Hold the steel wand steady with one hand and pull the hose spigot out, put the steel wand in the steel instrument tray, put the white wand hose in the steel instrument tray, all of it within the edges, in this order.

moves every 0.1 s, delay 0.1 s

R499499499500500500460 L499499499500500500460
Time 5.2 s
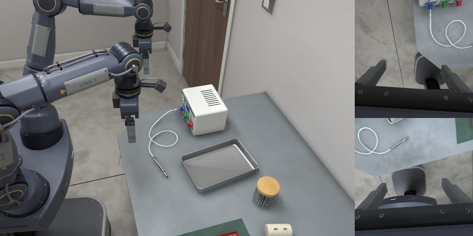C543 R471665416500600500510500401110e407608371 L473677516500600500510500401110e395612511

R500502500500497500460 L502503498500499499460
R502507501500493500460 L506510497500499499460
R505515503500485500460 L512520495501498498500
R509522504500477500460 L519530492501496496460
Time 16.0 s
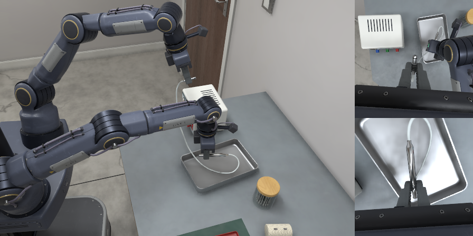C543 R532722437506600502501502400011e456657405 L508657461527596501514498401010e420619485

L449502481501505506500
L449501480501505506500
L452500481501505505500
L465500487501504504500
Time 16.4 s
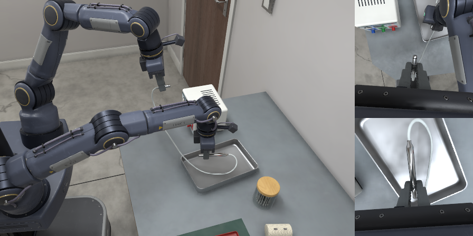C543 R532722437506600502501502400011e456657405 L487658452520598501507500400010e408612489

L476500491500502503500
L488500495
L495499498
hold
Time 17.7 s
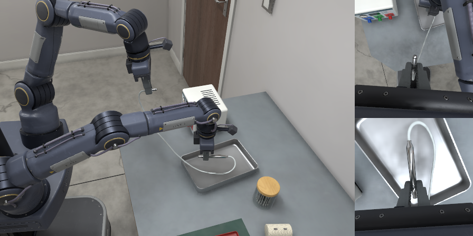C543 R532727438506600502492503400011e457660406 L481658450517598501505500400010e405610490

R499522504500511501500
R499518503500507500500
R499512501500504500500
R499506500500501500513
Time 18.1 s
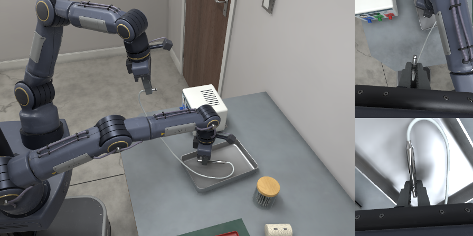C543 R532735439505600502480502402011e458665407 L481658450517598501505500400010e405610490

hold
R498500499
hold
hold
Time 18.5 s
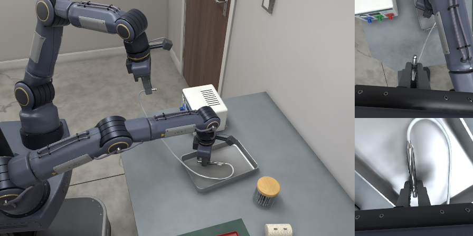C543 R532736439505600502480502402024e458665407 L481658450517598501505500400010e405610490

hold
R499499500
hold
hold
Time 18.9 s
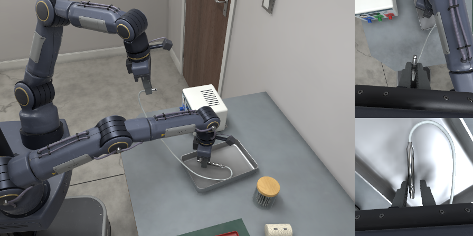C543 R532735439505600501481502402024e458665407 L481658450517598501505500400010e405610490

hold
R498491499
R498482497
R495471490
R491464482
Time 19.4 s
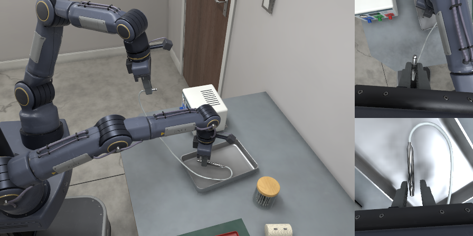C543 R532731439505600501481502402024e457660406 L481658450517598501505500400010e405610490

R487461472
R484464464 L500499499500501499500
R483467459500501500500 L507498495500503498500
R482469457500502500536 L515498491500505495500
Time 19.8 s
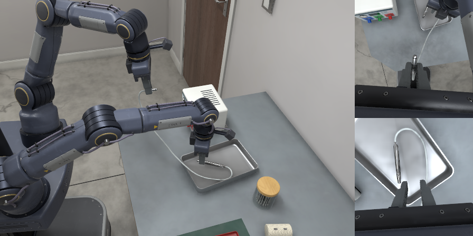C543 R527715426505600502480503402024e450641395 L482658450518598501504500400010e405611489

R481473454500504501500 L528497483499508491500
R480478453500506501500 L538495477499511487500
R479482453500507502500 L545495473499513485500
R478483450500508502500 L549495471498514483500
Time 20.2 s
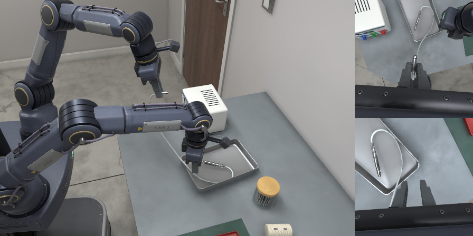C543 R519705406505600502474503404037e441628382 L496657442531595497490500400010e413614484

R479484451500508502500 L549494471498514483500
R479483451499508501500 L549493471499515483500
R478483451499508501500 L549493470499515483500
R478483451499508501500 L549494471498514483500
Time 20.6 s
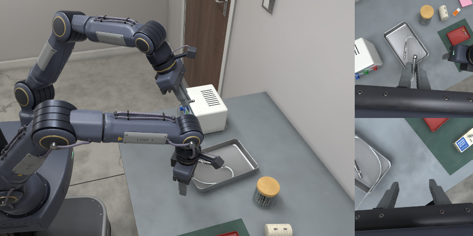C543 R510698384503600501462502407060e431620371 L517654429551585486469503405010e423621476

R479484451500508502500 L546496474498514484500
R479484452500508502500 L543501480499514485500
R480485455500507501500 L536514492500513489500
R481485458499507501500 L530527504502512492500
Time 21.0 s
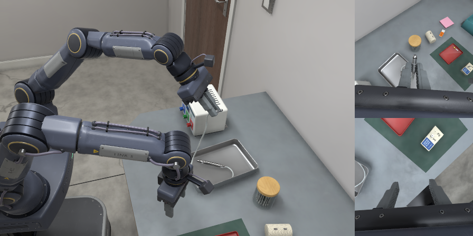C543 R502691363501600501452501412060e423616363 L537655419563573474451511413010e433632471

R485488468499506501500 L524536513503512494500
R490492480 L520542519504512496500
R494495490500502501500 L520546522505511497500
L519544520505511497500
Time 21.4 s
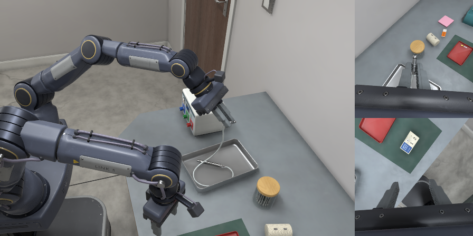C543 R497687350500600500446501416060e420615359 L548672425563570466438520424010e441640479

L518545520505511497500
L517545520505511497500
L513544516505512498500
L505540510506514499500
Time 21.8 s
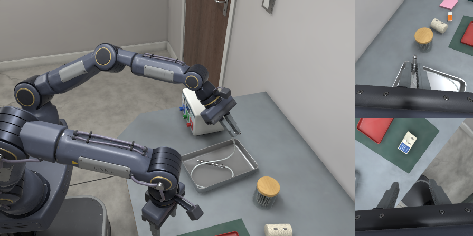C543 R497687350500600500445500416060e420615359 L556691433560570461427528438010e448653483

L494537502508517500500
L485535494510520501500
L480532490511521501500
L477533488512523502500
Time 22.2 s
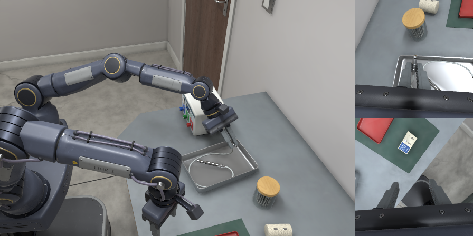C543 R497687350500600500445500416060e420615360 L553708433548576456413534463010e451662484

L476532488511522502500
L476532488511522502500
L477531489511521502500
L478530489511520502500
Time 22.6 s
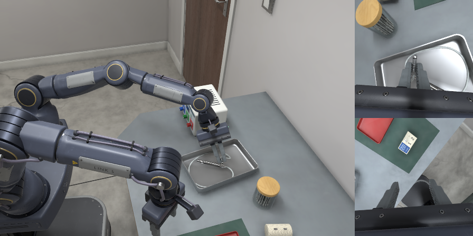C543 R497687350500600500445500416060e420615360 L544722427531585457406534499010e452667480

L481526491508515502500
L485520493505509501500
L489513496502505500500
L494506498
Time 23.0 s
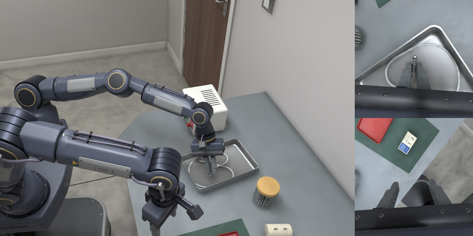C543 R497687350500600500445500416060e420615360 L537733423521590461407531522010e453670477

L497502500500500500500
hold
hold
hold
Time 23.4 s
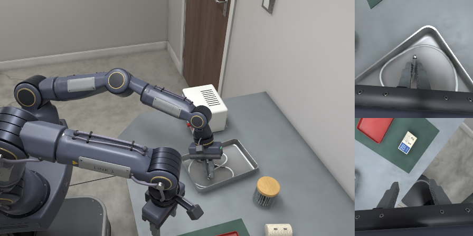C543 R497687350500600500445500416060e420615360 L536734423520590461407531522010e453670477

hold
hold
R499499502 L498498502
hold
L499499502
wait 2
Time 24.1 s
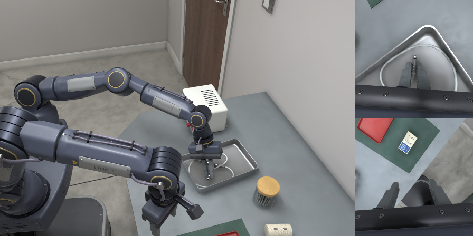C543 R497687350500600500445500416060e420615360 L536734423520590461407531522010e453670478

L498499501500500500517
hold
hold
hold
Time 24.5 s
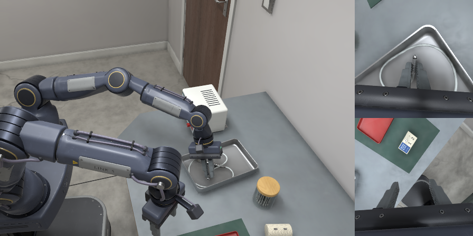C543 R497687350500600500445500416060e420615360 L536734423520590461407531522010e453670478

hold
hold
L499497501
L497492501e499499504
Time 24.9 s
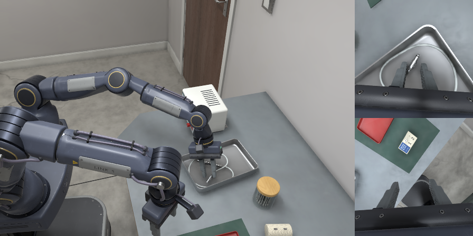C543 R497687350500600500445500416060e420615360 L536734423520590461407531522027e453670478

L494483502
L493470503499500499500
L493459504499500498534
L495453505499500497500
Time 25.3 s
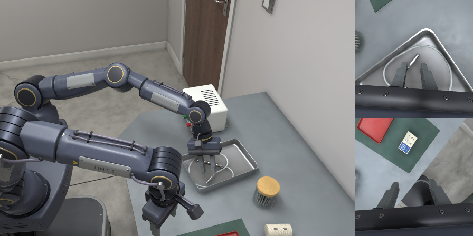C543 R497687350500600500445500416060e420615360 L534724424522589461408532522027e451662482

L498450506499500497500
L500447506499500496500
L500448505499500496500
L500450505498500496500
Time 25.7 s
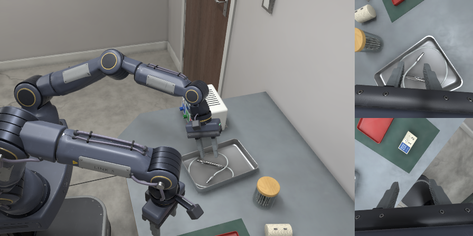C543 R497687350500600500445500416060e420615360 L534703426526588460410537521052e447652483

L500454505498500496500
L499466504
L499477503499500498500
L499490502
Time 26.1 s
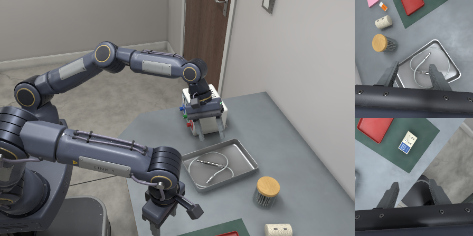C543 R497687350500600500445500416060e420615360 L534686427530586458411541521061e445647483

hold
hold
hold
hold
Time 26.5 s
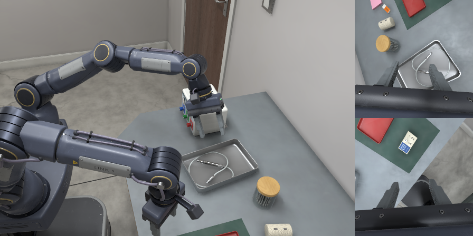C543 R497687350500600500445500416060e420615360 L534685428531585458412542520061e444647483

hold
hold
hold
hold
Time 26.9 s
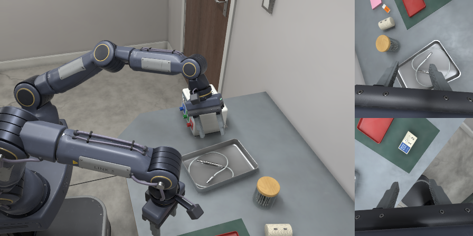C543 R497687350500600500445500416060e420615360 L534685428531585458412542520061e444647483

hold
hold
hold
hold
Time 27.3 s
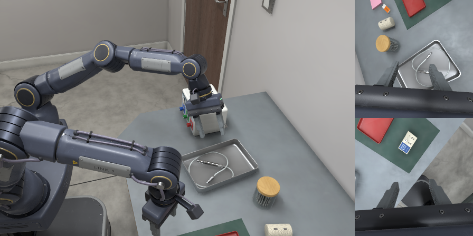C543 R497687350500600500445500416060e420615360 L534685428531585458412542520061e444647483

hold
hold
hold
hold
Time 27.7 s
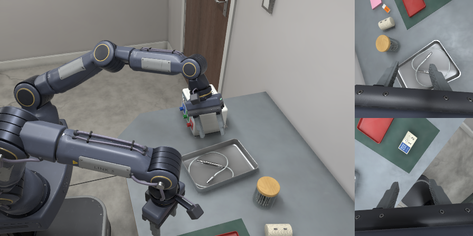C543 R497687350500600500445500416060e420615360 L534685428531585458412542520061e444647483

hold
hold
hold
hold
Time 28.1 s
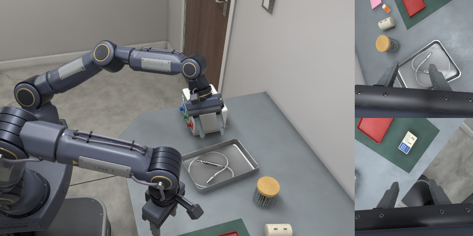C543 R497687350500600500445500416060e420615360 L534685428531585458412542520061e444647483

done
